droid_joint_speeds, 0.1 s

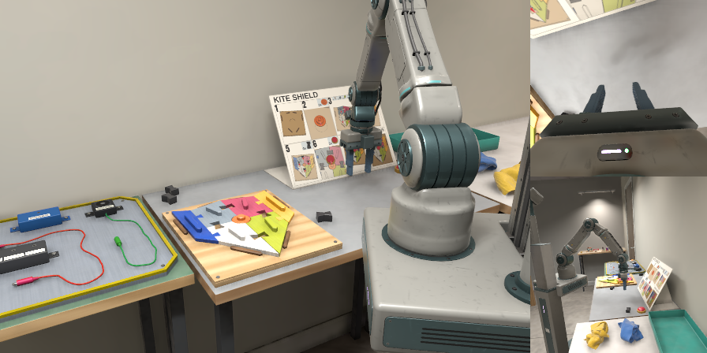R joints 77 41 -2 102 2 37 -18, 165 -507 78, 0 0 -100, -88 -47 0, 50. Torso joints 597. Base. Camera 238 807 569, 14 -92 -37, -99 -15 -1

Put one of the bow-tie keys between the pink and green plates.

[0.43, 0.24, -0.04, -0.52, 0.03, 0.26, -0.33, 0.55, 0.000, 0.000, 0.000, 0.00]
